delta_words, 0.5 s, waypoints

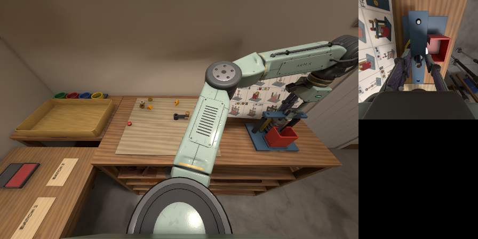R 473 373 371, 0 100 0, -1 0 -100, 34. Base. Head 0 49. Camera 1337, 0 75 66, 100 0 0

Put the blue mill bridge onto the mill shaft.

R left 1 down 12 close 10
